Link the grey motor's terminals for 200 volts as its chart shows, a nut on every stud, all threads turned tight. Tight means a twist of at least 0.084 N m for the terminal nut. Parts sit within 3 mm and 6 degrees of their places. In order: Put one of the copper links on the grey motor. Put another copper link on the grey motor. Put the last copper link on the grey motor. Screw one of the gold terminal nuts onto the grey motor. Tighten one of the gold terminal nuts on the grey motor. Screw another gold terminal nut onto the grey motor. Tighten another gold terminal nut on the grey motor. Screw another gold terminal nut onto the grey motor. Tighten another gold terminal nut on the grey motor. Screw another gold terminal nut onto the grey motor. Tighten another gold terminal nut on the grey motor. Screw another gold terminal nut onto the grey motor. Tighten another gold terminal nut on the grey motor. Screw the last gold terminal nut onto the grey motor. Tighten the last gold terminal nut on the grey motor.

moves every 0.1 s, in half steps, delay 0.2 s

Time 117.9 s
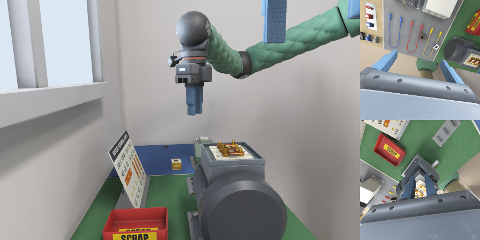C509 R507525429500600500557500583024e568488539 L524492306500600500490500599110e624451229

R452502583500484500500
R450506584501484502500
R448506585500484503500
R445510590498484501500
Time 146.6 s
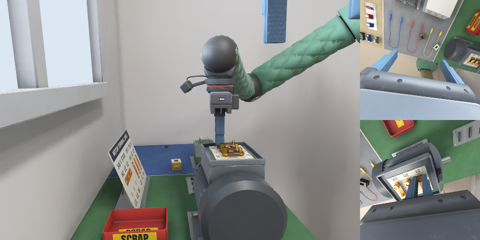C509 R523543412500600500517500599012e573511526 L524492305500600500490500599110e624451229

R503496500500566500500e496502491
R501496502500560500500e489486495
R501496502498540501500
hold
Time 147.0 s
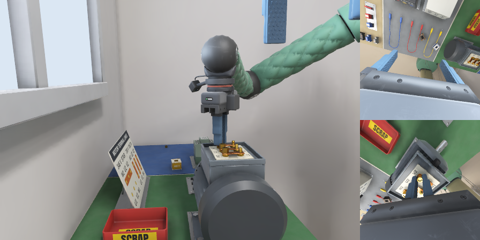C509 R523542412500600500561500579014e572509527 L524492305500600500490500599110e624451229

hold
R502496503500500500500
R502496503500500500510
R502496503500500500506
hold
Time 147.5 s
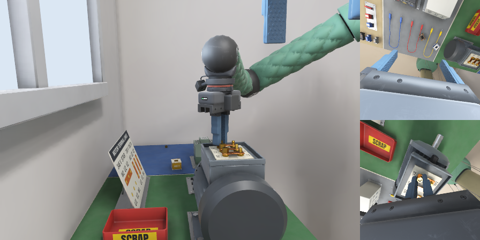C509 R523542412500600500574500567014e572508528 L524492305500600500490500599110e624451229

hold
R502492503
R504470509e490484500
R506446525500498500500e481450521
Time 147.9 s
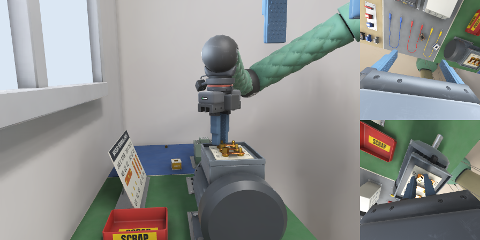C509 R523542413500600500574500567020e572508528 L524492305500600500490500599110e624451229

R513448562500490500500e495434558
R521464596500482500504e523446585
R523478609499478498500e541462589
R524490604499478498500
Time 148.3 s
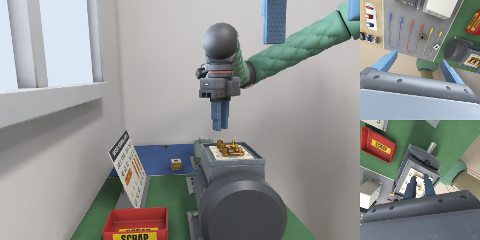C509 R525534421499600500570500571020e571499535 L524492305500600500490500600110e624451229

R522496601500480500500
R521498596500480500500
R520498595502480499500
R519500597502480499500
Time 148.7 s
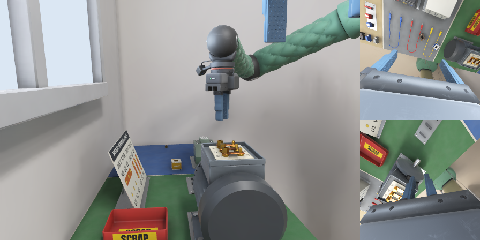C509 R529532443499600499558501581024e582492555 L524492306500600500490500599110e624451229

R521502599500482500500e561466567
R522502598500482500500e561462562
R521502599500480500500e563462558
R521504599500480500500e565462554
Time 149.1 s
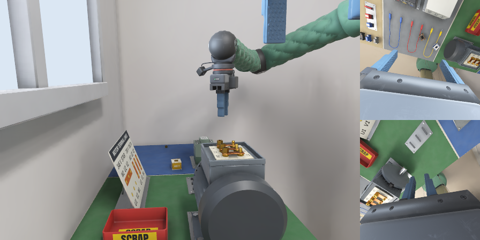C509 R534532464500600500546500589024e596484571 L524492305500600500490500599110e624451229

R524506607500478500500e573460556
R525510615500476500500e579450556
R527512624500476500500
R527512624500474500500
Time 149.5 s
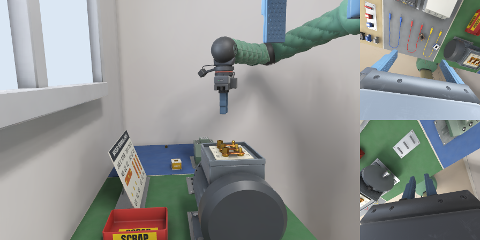C509 R538534487500600500531501595024e613474585 L524492306500600500490500599110e624451229

R528518629502474499500
R527522624502474499500
R525526625500474500500
R526530620501474502500
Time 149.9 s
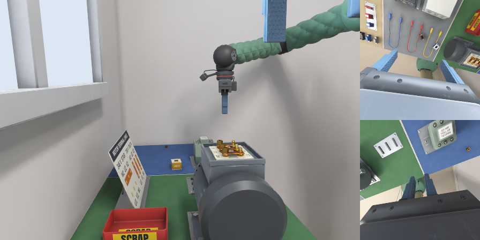C509 R544538514500600500512500599024e633461597 L524492306500600500490500599110e624451229

R526536617501474502500
R526542620500474500500
R526550613500474500500
R524560607501474502500
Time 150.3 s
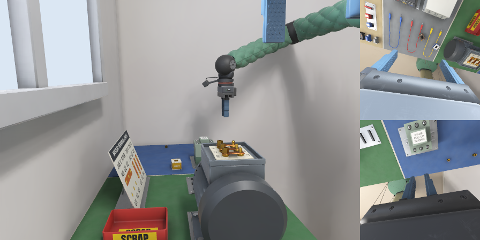C509 R549546540500600499492501600024e649448602 L524492306500600500490500599110e624451229

R521572596501476502500
R518582586502480499500
R517588570502484499500
R512586551501488502500
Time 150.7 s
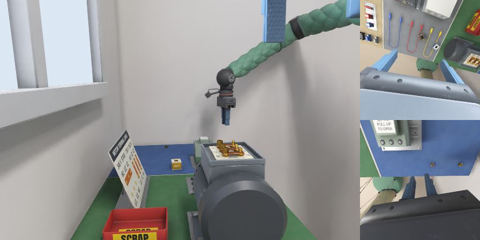C509 R553561563500600499474501597024e656442604 L524492306500600500490500599110e624451229

R510582537501492502500
R509570526501494502500
R505550514
R505534504
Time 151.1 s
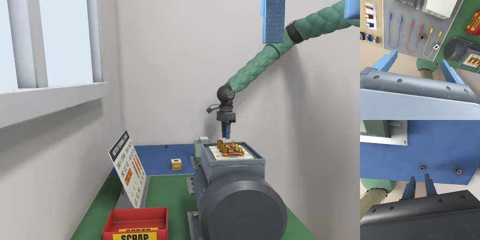C509 R556580574500600499466501594024e654447603 L524492306500600500490500599110e624451229

R503514500
hold
hold
hold
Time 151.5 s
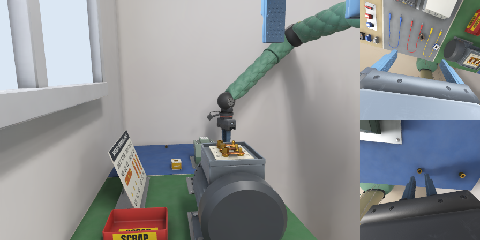C509 R556586575500600500465500594024e651451603 L524492306500600500490500599110e624451229

hold
R500496497
R501496494
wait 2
R499508498500508500500
R494520499500514500500
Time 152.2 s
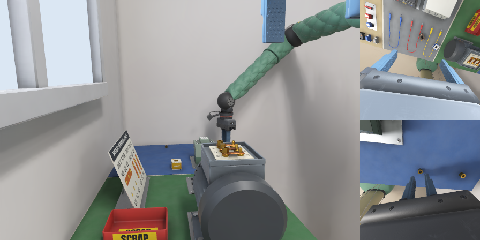C509 R556586575500600500465500594024e651452603 L524492306500600500490500599110e624451229

R494532499500510500500
R500534500
R503528498
R502518499502500499476
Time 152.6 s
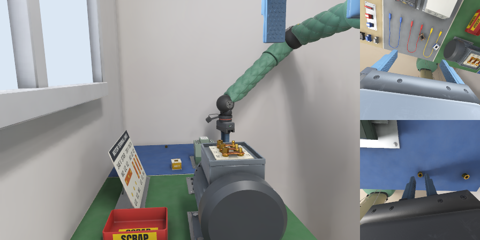C509 R555591575500600500471500596024e649455602 L524492306500600500490500599110e624451229

R502506499
hold
hold
hold
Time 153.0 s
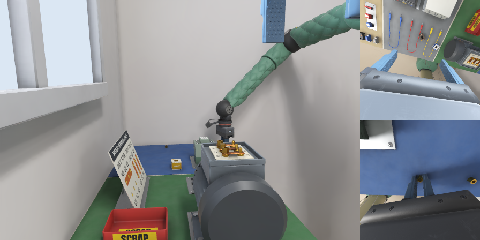C509 R555596575501600500472500596012e648458601 L524492306500600500490500599110e624451229

hold
R500464497
R501428494500496500500
R501400484498472501500
R502392469500446500500
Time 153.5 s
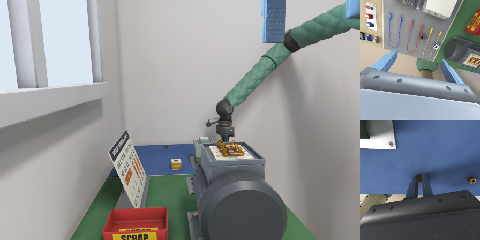C509 R555594575500600500472500596012e648457601 L524492306500600500490500599110e624451229

R497398455500438500500
R494410445500440500500
R493424436500442500500
R493430430500442500500
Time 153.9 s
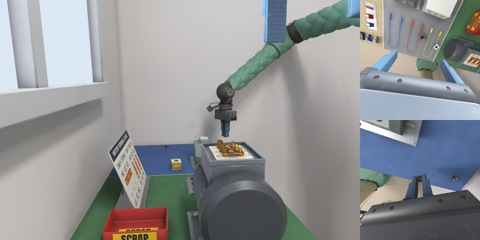C509 R554572569500600500442500582012e654446603 L524492306500600500490500599110e624451229

R490436423500442500500
R492442419500444500500
R492448414500444500500
R491454410500444500500
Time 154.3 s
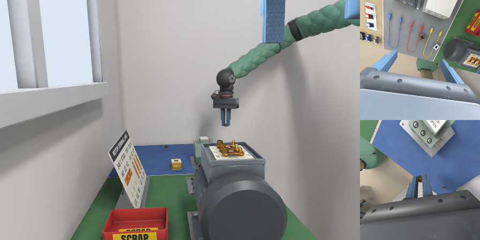C509 R552557554500600500413500549012e654444603 L524492306500600500490500599110e624451229

R490460405500442500500e454538492
R491462407500442500500
R489458387500430500500
R488462379500428500500
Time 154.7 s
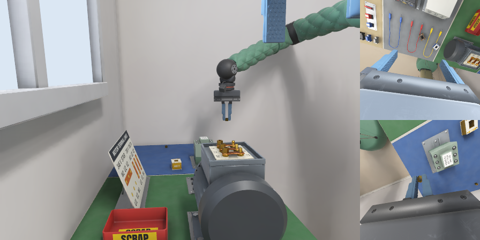C509 R550548536500600500401500511012e649449602 L524492306500600500490500599110e624451229

R487466378499428498500
R487466371500424500500
R487472371500424500500
R487476371500424500500
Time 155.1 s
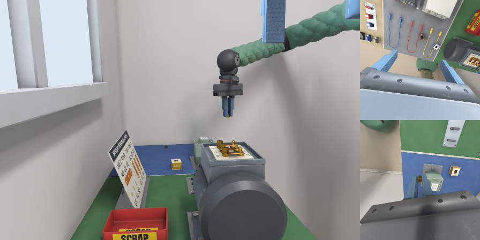C509 R546540511500600500409500458012e635459598 L524492306500600500490500599110e624451229

R487480371500424500500
R487480368498424501500e388552426
R486482366498424501500
R486484369500424500500
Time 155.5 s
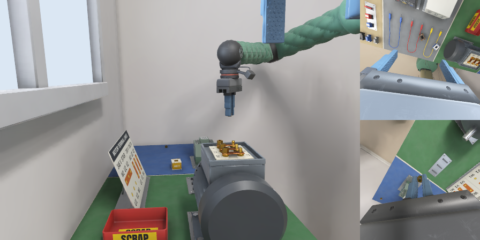C509 R543536483500600500447501415012e615473587 L524492306500600500490500599110e624451229

R487488368500422500500
R487488371498424501500
R489490369498424501500
R487494371500426500500
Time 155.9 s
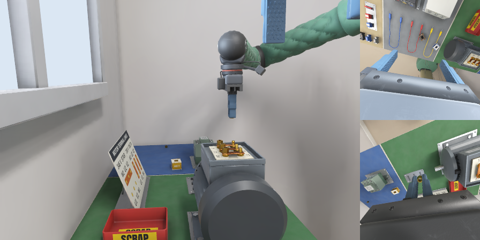C509 R539533454500600500502500400012e592482569 L524492306500600500490500599110e624451229

R486494369500432500500
R486498373498442501500
R488504379498452501500e430508388
R489510397498466501500
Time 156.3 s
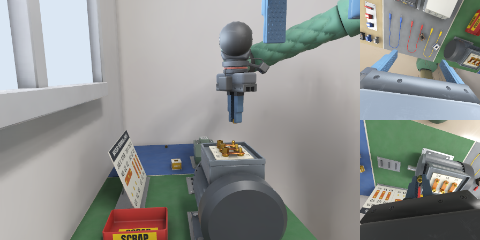C509 R536532426500600500553500415012e572486546 L524492305500600500490500599110e624451229

R492514414498478501500
R494516435498488501500
R498516457
R498514474
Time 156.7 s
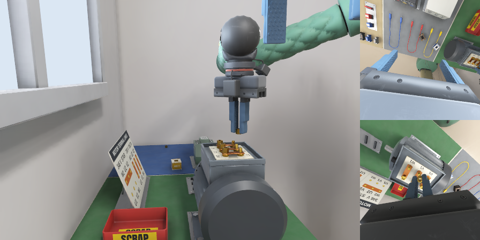C509 R533534402500600500575500434012e560488525 L524492305500600500490500599110e624451229

R499508488500500500500
hold
hold
hold
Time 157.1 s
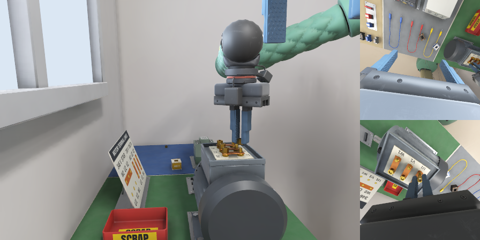C509 R532538395500600500576500435012e558490519 L524492305500600500490500599110e624451229

hold
R502498503
R505498506
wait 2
R502498503
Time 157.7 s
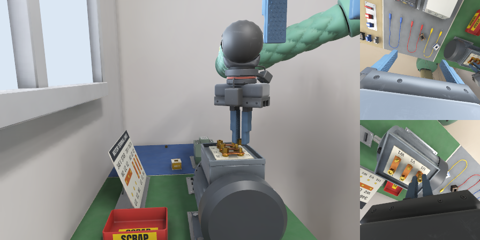C509 R532538395500600500576500435012e558490519 L524492305500600500490500599110e624451229

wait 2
R501502502
R501506502
R502510503
R502512503
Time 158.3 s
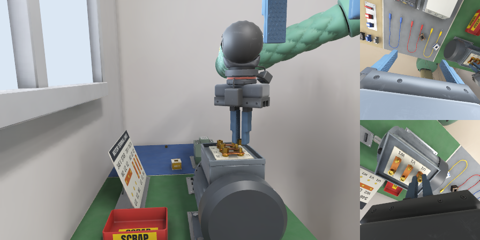C509 R532538396500600500576500435012e558490519 L524492305500600500490500599110e624451229

R502510503
hold
hold
hold
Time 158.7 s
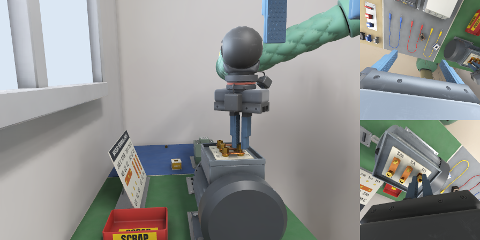C509 R532541396500600500576500435012e559491519 L524492305500600500490500599110e624451229

R501500502
R501504502500508500500
R501504502500546500500
R501502502500586500500
R501502502498606501500
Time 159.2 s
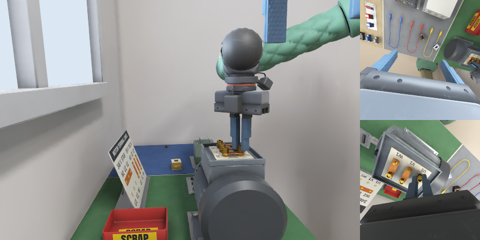C509 R532541396500600500572500430012e559492519 L524492305500600500490500599110e624451229

R501502502498612501500
R501502502500616500500
R503502500500618500500
R503502500498616501500
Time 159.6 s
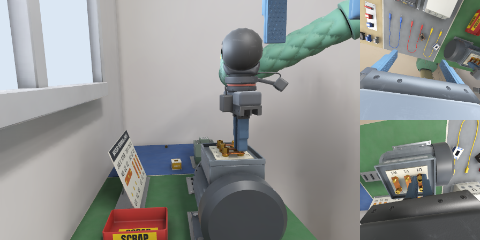C509 R532542396500600500502500400012e562499518 L524492305500600500490500599110e624451229

R503502500498618501500
R503502500500618500500
R503500500500616500500
R503500500498618501500
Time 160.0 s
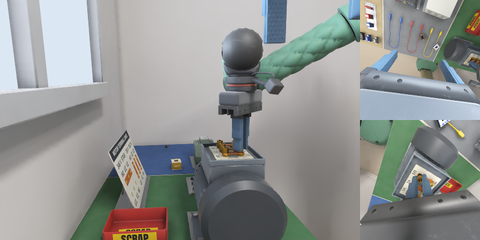C509 R532542396500600500425500434012e566509515 L524492305500600500490500599110e624451229

R503500500498620501500
R501500502497616500500
R500500500497618500500e538564457
R500500500498616501500
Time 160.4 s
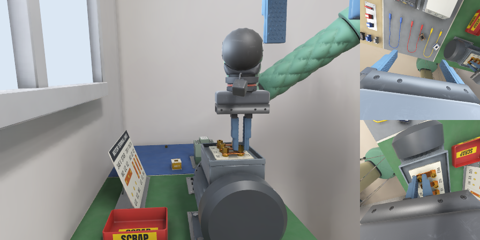C509 R532542396500600501401500515012e572520510 L524492305500600500490500599110e624451229

R500500500498614501500
R500500500498612501500e519532471
R501500502498612501500e503508488
R501500502498614501500e498500494
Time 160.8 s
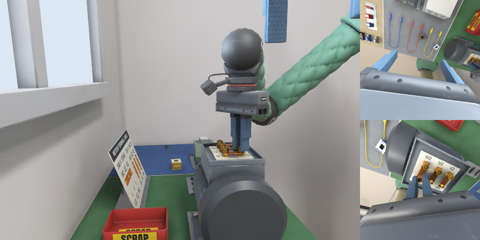C509 R532542396500600501446499584012e580533502 L524492305500600500490500599110e624451229

R501500502498612501500e496500495
R501500502498612501500e496500495
R501500502498612501500e496498495
R501500502498614501500e496498495
